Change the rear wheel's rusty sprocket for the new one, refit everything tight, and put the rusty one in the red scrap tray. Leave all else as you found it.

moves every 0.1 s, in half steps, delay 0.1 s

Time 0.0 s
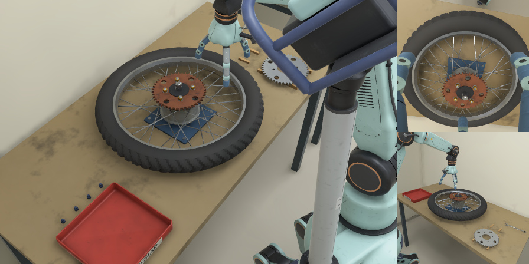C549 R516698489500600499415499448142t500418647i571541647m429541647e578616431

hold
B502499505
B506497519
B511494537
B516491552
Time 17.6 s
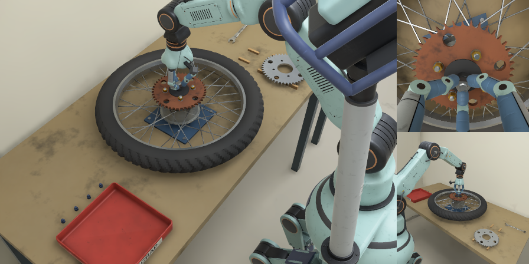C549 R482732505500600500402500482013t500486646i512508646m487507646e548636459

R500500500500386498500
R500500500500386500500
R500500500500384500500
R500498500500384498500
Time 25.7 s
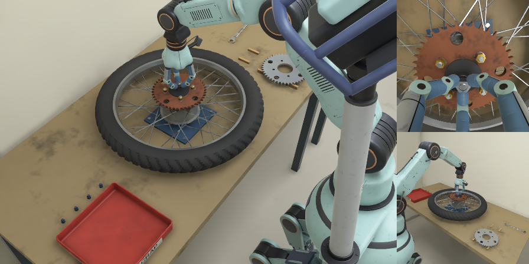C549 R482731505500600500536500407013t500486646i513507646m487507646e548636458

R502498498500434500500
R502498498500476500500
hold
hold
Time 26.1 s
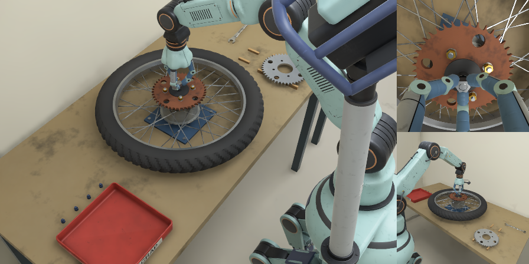C549 R482731505500600500570500428013t500486646i513507646m487507646e548635458

Rt500512494i486491492m514492492
Rt500504498i495497497m505497497
Rt500499500i501500500m499501500
R500498500t500497500i503502500m497502500
R500498500t500496500i504503500m496503500
Rt500494499i505504500m494503500
Rt500495500m496502501
Rt500497500i502501500
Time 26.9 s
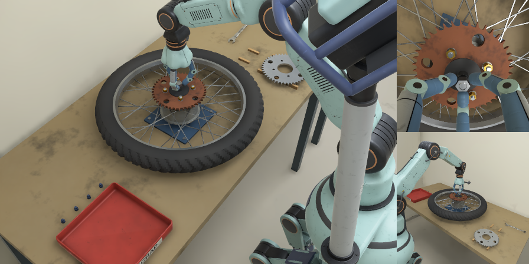C549 R482731504500600500569500428024t500480647i518510646m483510646e548635458

hold
hold
R500500500500508500500
R500500500500548500500
R500502500500592502500
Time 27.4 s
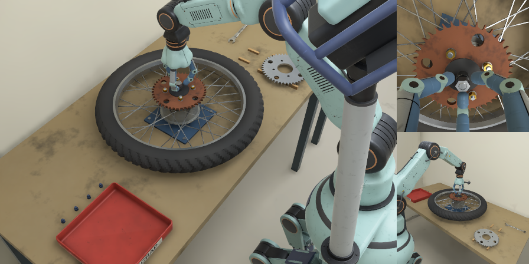C549 R482731505500600500568500426029t500477647i520511646m481511647e548635458

R500502500500612502500
R500500500500614502500
R500500500500616500500
R500500500500614500500
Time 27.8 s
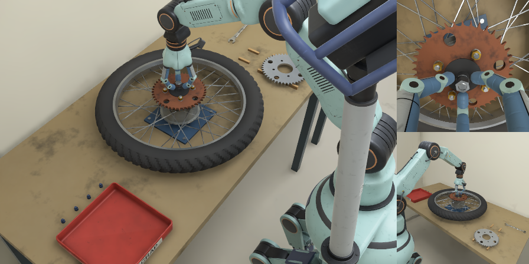C549 R482731505500600500497500400029t500477647i520511646m481511647e548635458

R500500500500614502500
R500500500500616502500
R500500500500614500500
R500500500500614500500
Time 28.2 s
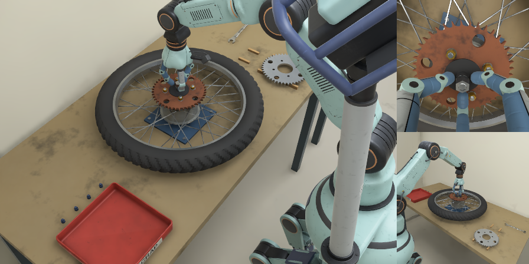C549 R482731505500600500421500438029t500477647i520511646m481511647e548635458

R500500500500614502500
R500500500500616502500
R500500500500614502500
R500500500500614502500
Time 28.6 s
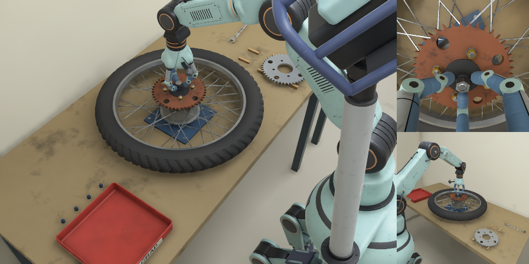C549 R482731504500600500402500520029t500477647i520511646m481511647e548635458

R500500500500614500500
R500500500500616500500
R500500500500616502500
R500500500500616502500
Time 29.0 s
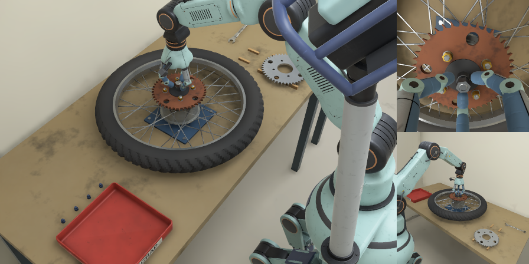C549 R482731504501600500452500588029t500477647i520511646m481511647e548636458

R500500500500614502500
R500500500500612502500
R500500500500614500500
R500500500500616500500
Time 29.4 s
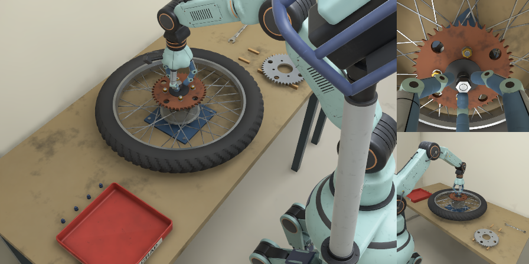C549 R482731504500600500536500593029t500477647i520511646m481511647e548635458

R500500500500614502500
R500500500500608502500
R500500500500566500500
R500500500500524500500
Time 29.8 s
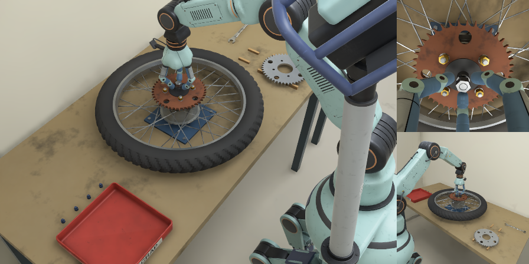C549 R482731504500600500594500534029t500477647i520511646m481511647e548635458

hold
hold
Rt500505500i496498500m505497500
hold
